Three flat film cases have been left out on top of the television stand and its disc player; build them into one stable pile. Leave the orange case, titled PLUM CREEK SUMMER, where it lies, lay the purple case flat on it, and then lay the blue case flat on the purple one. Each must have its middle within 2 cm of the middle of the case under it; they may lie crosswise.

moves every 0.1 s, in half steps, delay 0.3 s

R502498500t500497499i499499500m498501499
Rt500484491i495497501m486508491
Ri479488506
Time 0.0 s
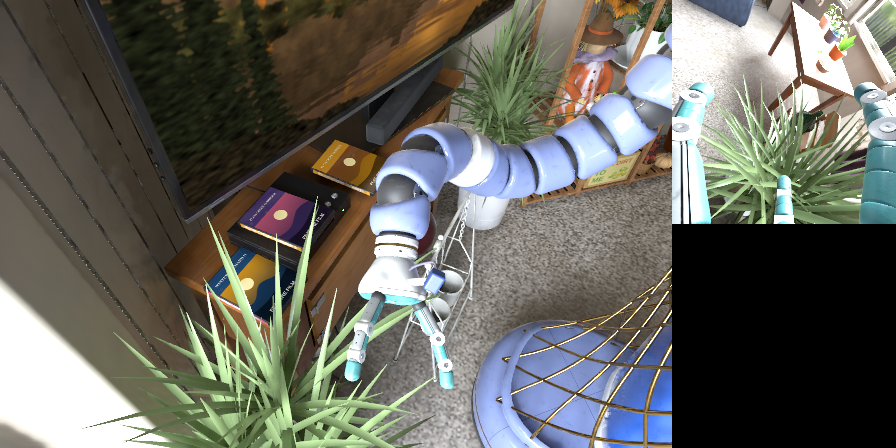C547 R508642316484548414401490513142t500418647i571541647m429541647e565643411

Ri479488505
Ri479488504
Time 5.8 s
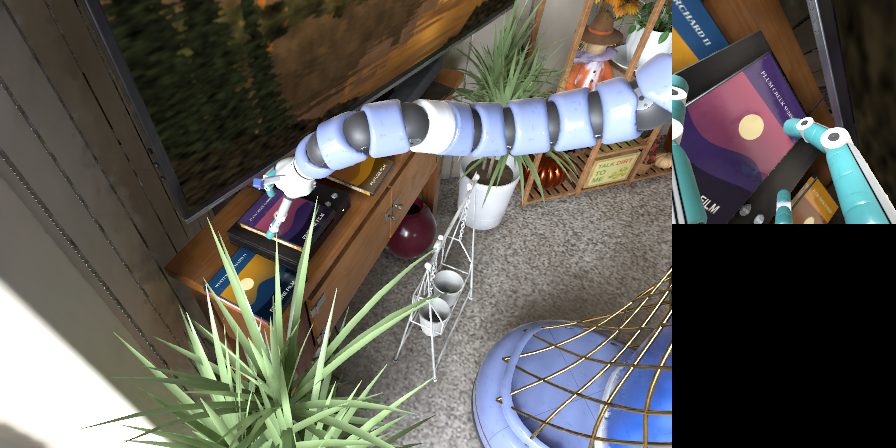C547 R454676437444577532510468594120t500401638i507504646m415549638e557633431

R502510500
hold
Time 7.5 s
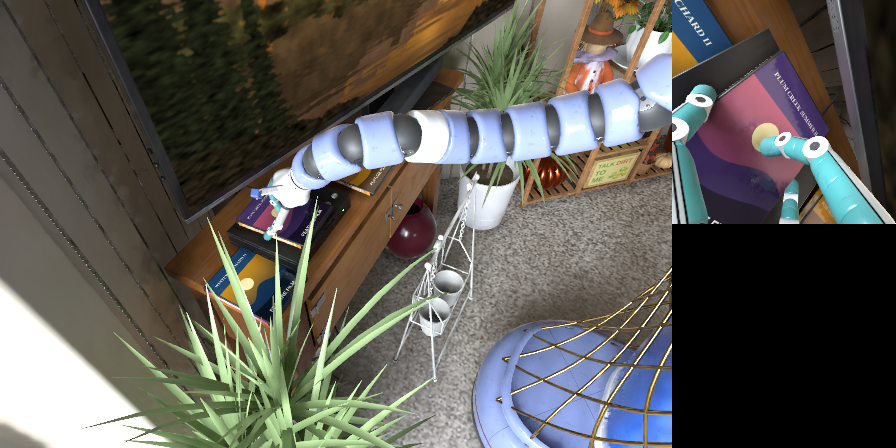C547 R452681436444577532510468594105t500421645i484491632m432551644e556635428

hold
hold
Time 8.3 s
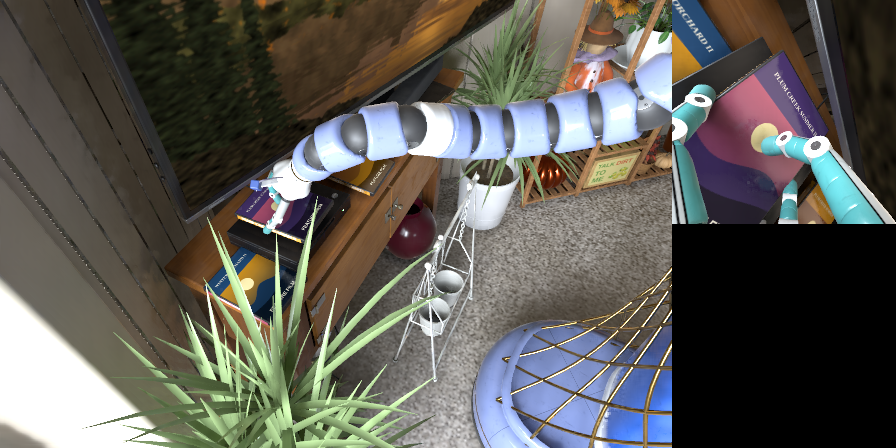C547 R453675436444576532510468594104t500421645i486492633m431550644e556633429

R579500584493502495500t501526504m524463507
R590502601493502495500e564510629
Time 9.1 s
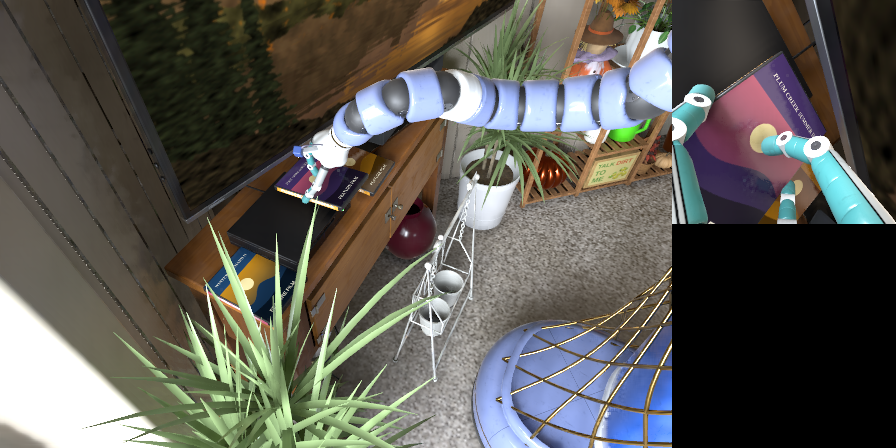C547 R475676461446579529511472595105t500420645i486492633m428548644e572637459

R563528589514502512500e594522564
R548538567514500510500t501526505m525464507e574522545
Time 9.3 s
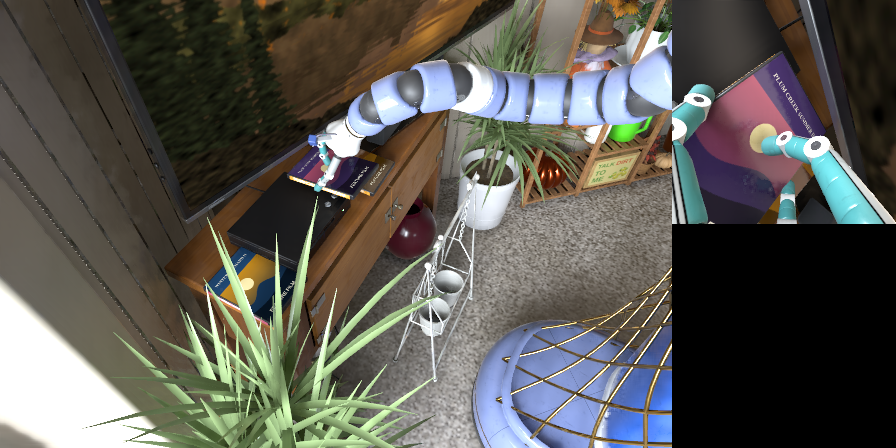C547 R482677471445577531512471595105t500420645i486492633m428548644e580638468

R531538543510500509500
R516536522
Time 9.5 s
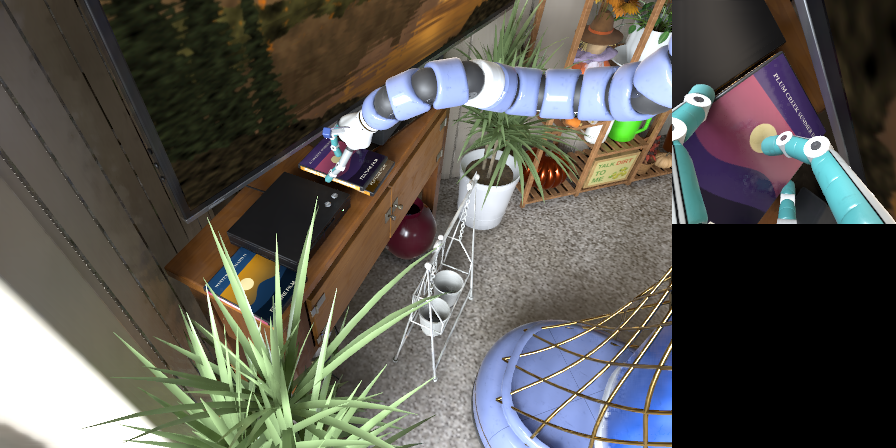C547 R488678480442574534514468594105t500420645i486492633m428548644e588641476

R508530511
R503516504502500500500
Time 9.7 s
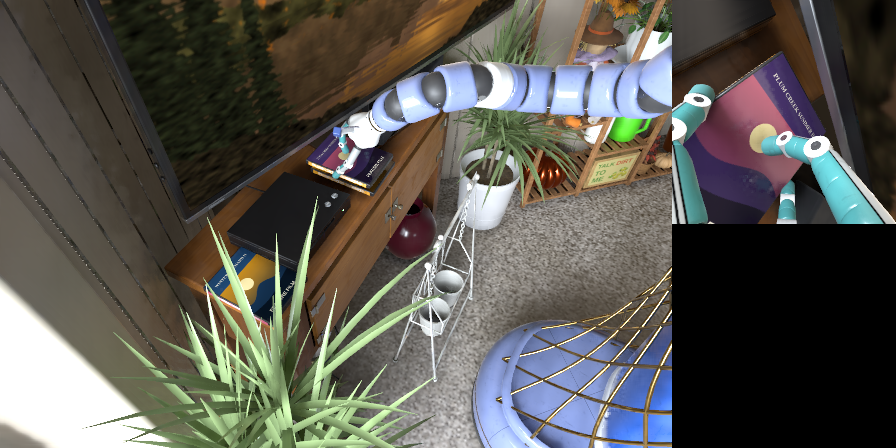C547 R492681486440571537515464592105t500420645i486492633m428547644e595642480

R500506498
hold
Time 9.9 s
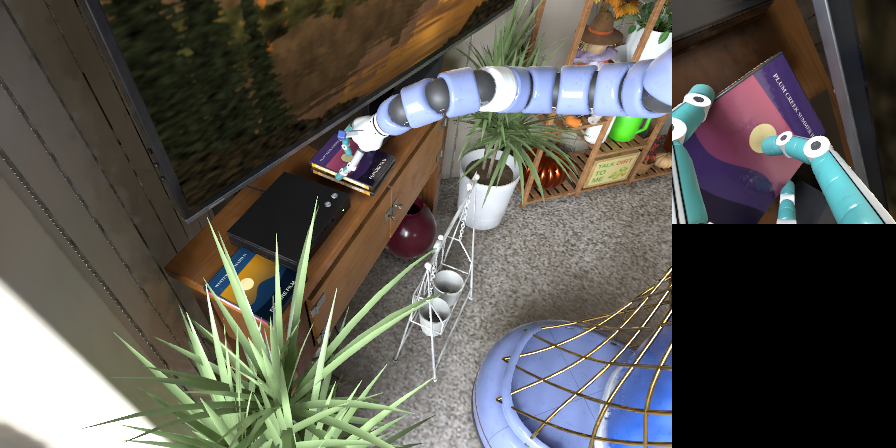C547 R494685488439570538515464592105t500420645i486492633m428547644e599645481

hold
R500500498
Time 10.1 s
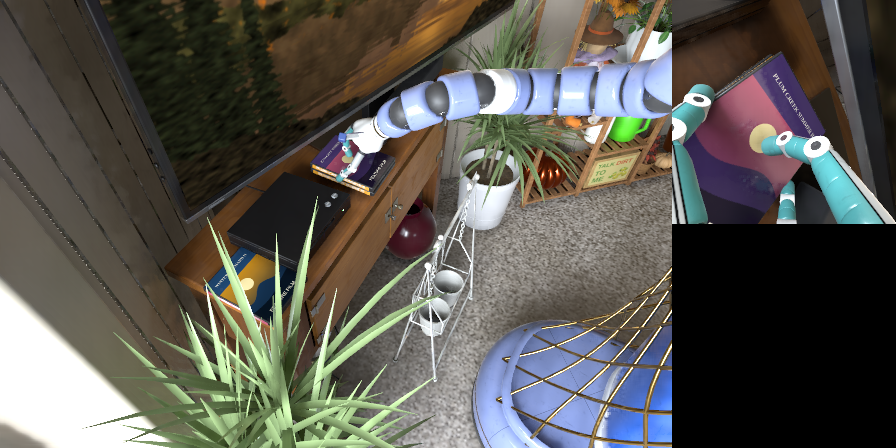C547 R494686488439570538515463592105t500420645i486492633m428547644e599646481

hold
Rt500498501i510505509m490506494
Rt500491497i510505508m489506493
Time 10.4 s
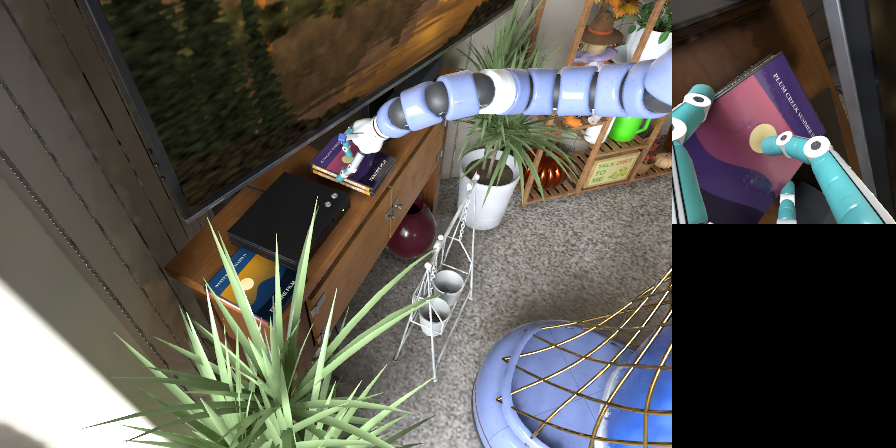C547 R494686488440570538515463592105t500420645i486492633m428547644e599646481

Rt500487494i509505507m488505493
Rt500484492i508505505m489505492
Rt500493497i508505504m495500497
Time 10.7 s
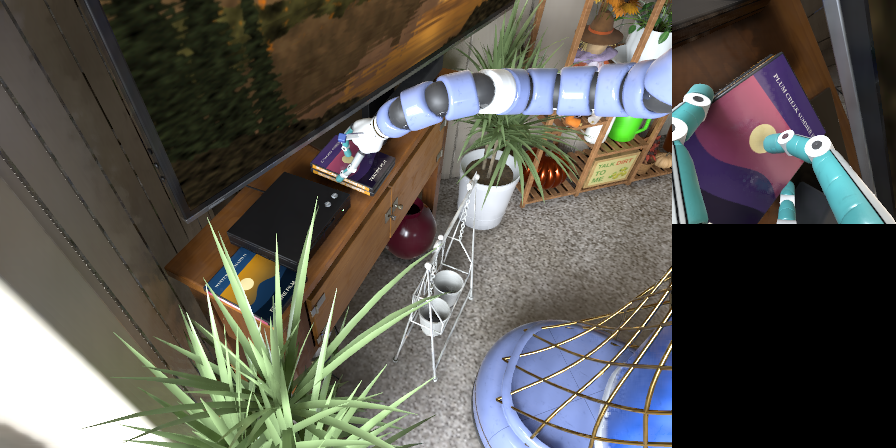C547 R494686488440570538515463592106t500418645i490494637m425549642e599646481

Rt500500501i508505504m499497501
Rt500501502i508504504m502496503
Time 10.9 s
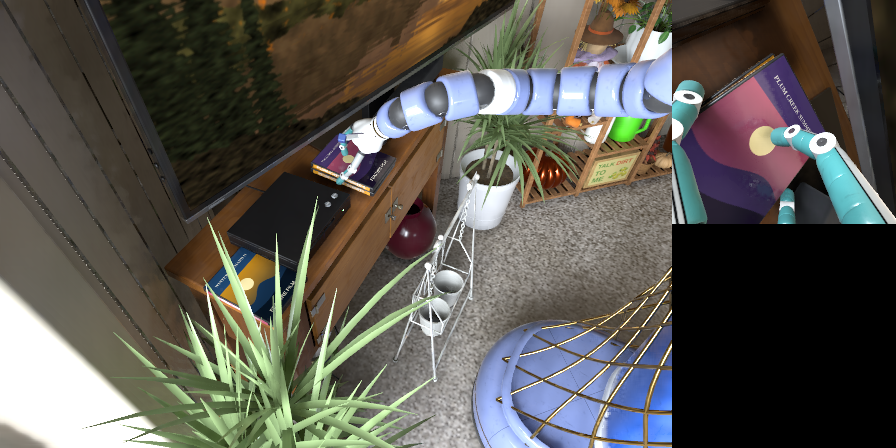C547 R494687488440570538515463592113t500409641i495497641m417553638e599646481

Rt500500501
Rt500498499m501498501
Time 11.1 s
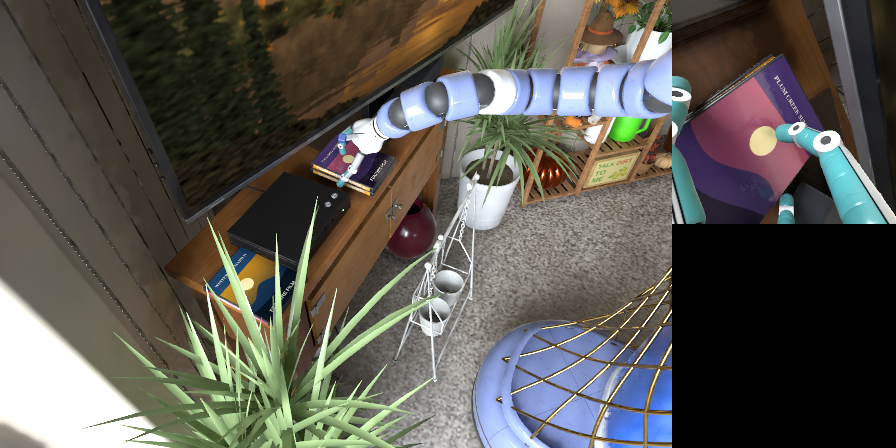C547 R494687488440570538515463592116t500404638i500500644m413553635e599646481

Rt500497498
hold
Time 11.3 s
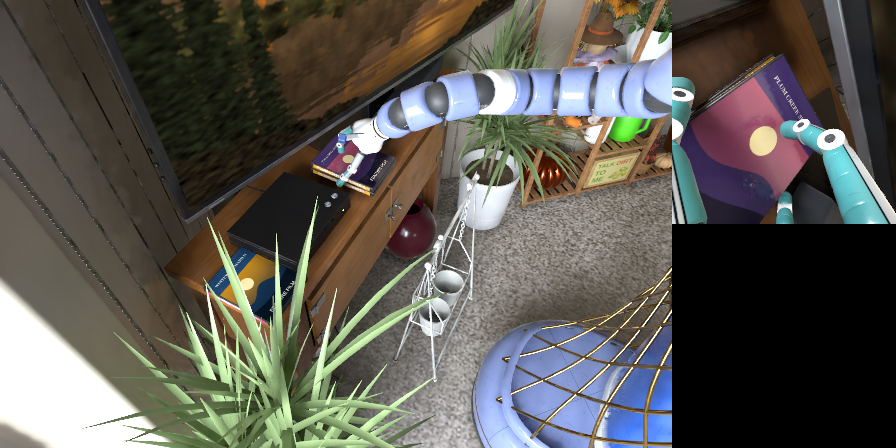C547 R494687488439570538515463592117t500405640i505503646m415551637e599646481

hold
Rt500499500
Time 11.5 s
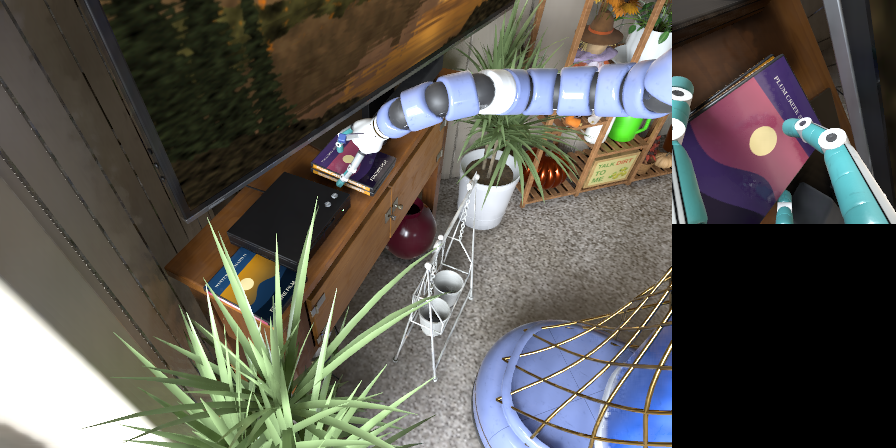C547 R494686488439570538515463592118t500404639i506503647m415550638e599646481

hold
R499498496t500499500
Rt500497499
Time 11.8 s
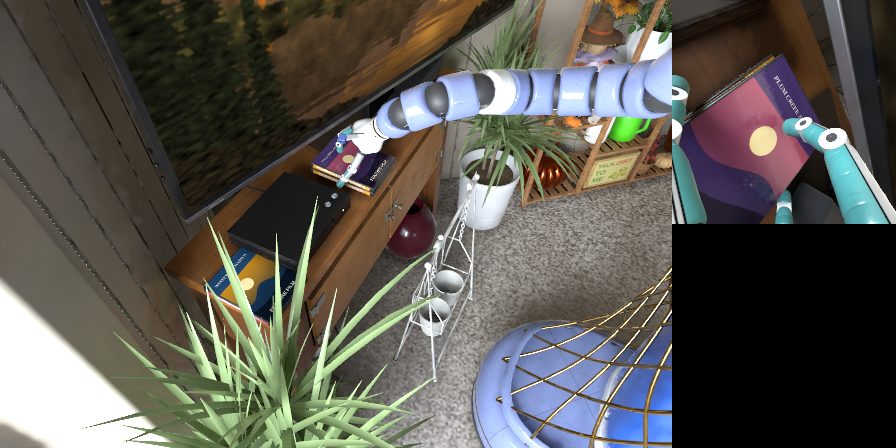C547 R494686488439570538515463592120t500401638i507504647m415549638e599646481

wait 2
R499476496
R495456493502498500500
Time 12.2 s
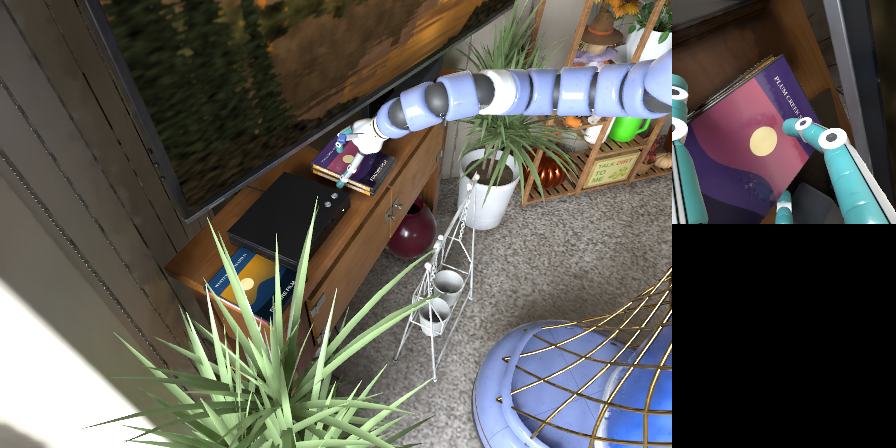C547 R493686488439570538515463592121t500400638i507504647m415549638e599646481

R485442480502494500500
R470444466504490497500e465464494
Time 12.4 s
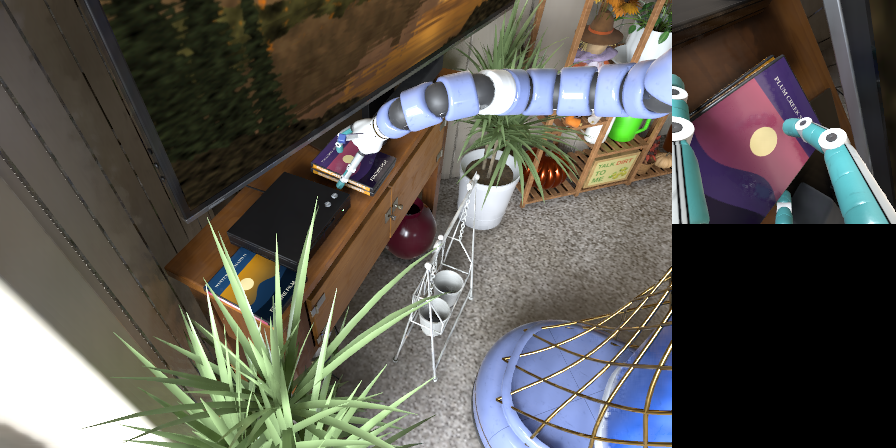C547 R493686488439570538515463592122t500398637i507504647m415549638e599646481

R450452441508482497500e447466476
R432460418510476496500e435470460
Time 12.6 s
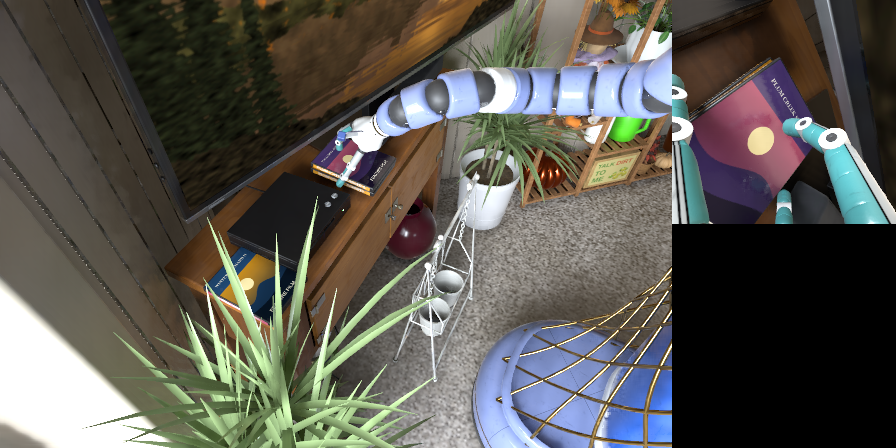C547 R493683488439570538515463592122t500398637i507504647m415549638e598644481

R419472400512472496500e426492435
R413480391512472496500e422506418
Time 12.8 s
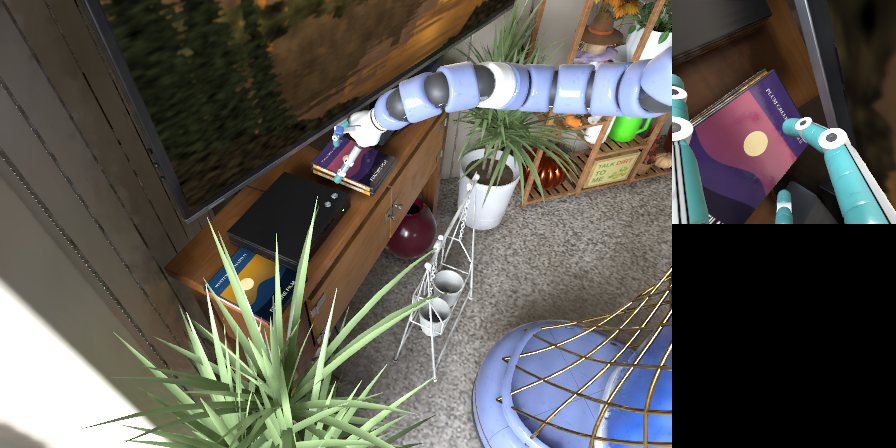C547 R491678485438570537512462592122t500398637i507504647m415549638e596642481

R412486385512470496500
R412492385512470496500
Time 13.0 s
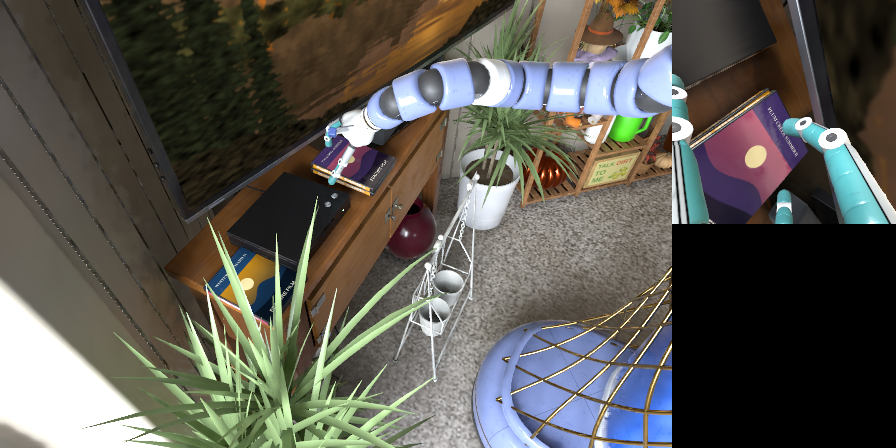C547 R485675479437569535506460591122t500398637i507504647m415549638e591639478

R414494384512470496500
R412492385512470498500
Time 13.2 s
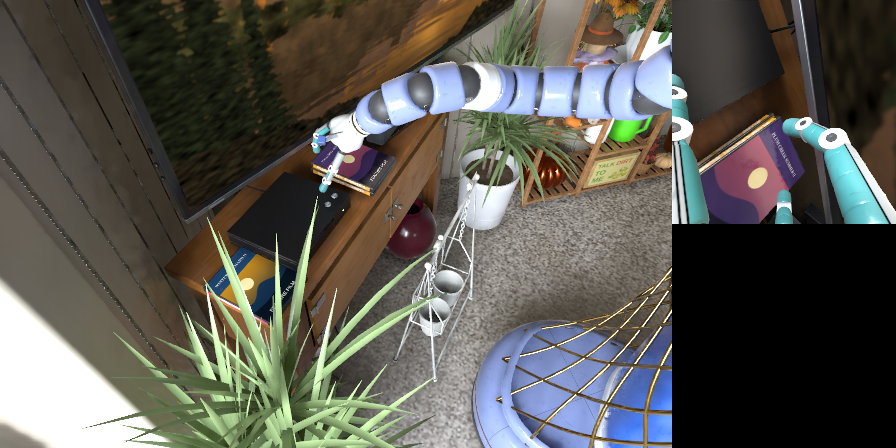C547 R478673471435569532498457590122t500398637i507504647m415549638e584639472

R412496385512470496500
R412496383512470498500e434480395
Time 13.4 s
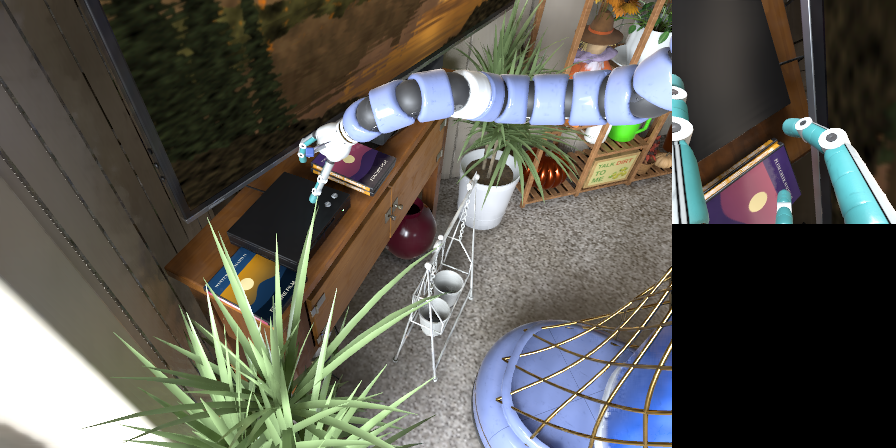C547 R470673462434569528489454588122t500398637i507504647m415549638e577639464

R414498382514470498500
R416504384514470498500
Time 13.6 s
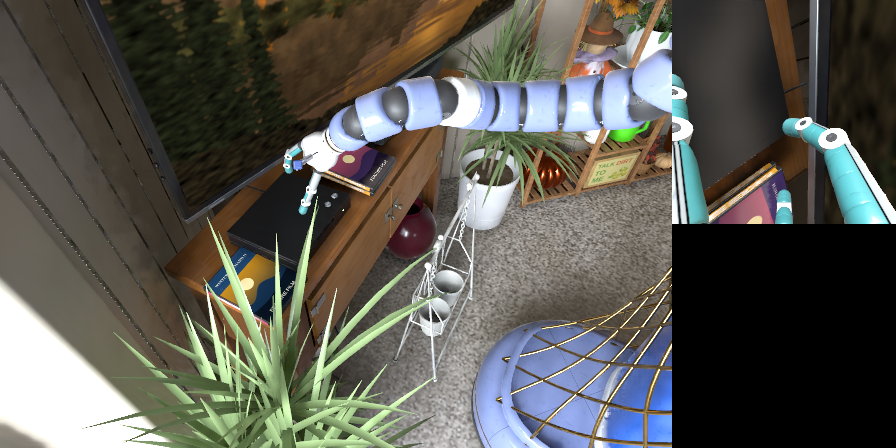C547 R462672452432569525481451585122t500398637i507504647m415549638e571638456

R419512390514470498500
R422520397514472498500
